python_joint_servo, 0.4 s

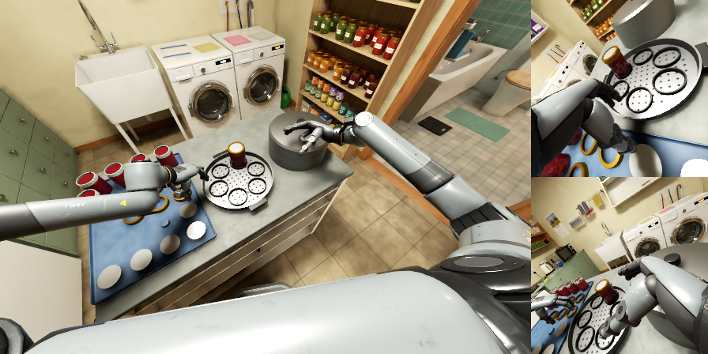R joints 19 59 -19 99 118 -45 13, 586 -185 203, -16 89 -42, 98 18 0, 96, tips 17 -13 122, 29 104 124, 6 107 124, -13 40 67. L joints 65 82 -100 124 28 -28 64, 512 188 91, 0 0 -100, -87 50 0, 81, tips 16 2 123, 28 -95 125, 6 -96 125, -13 -40 67. Torso joints 736. Camera 123 -10 642, 58 -9 -81, -15 -99 0
right.servo_j([0.325, 1.036, -0.335, 1.721, 2.056, -0.778, 0.235])
right.gripper.move(0.096)
right.move_thumb(0.017, -0.013, 0.122)
right.move_index(0.029, 0.104, 0.124)
right.move_middle(0.006, 0.107, 0.124)
right.move_ring(-0.013, 0.040, 0.067)
left.servo_j([1.137, 1.426, -1.752, 2.160, 0.493, -0.492, 1.120])
left.gripper.move(0.081)
left.move_thumb(0.016, 0.002, 0.123)
left.move_index(0.028, -0.095, 0.125)
left.move_middle(0.006, -0.096, 0.125)
left.move_ring(-0.013, -0.040, 0.067)
torso.move(0.736)

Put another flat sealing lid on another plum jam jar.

right.servo_j([0.325, 1.034, -0.335, 1.717, 2.057, -0.780, 0.233])
right.move_index(0.029, 0.106, 0.123)
right.move_ring(-0.013, 0.041, 0.066)
left.servo_j([0.824, 1.521, -1.632, 2.230, 0.111, -0.643, 1.543])
left.move_thumb(0.017, 0.002, 0.123)
left.move_middle(0.006, -0.095, 0.125)
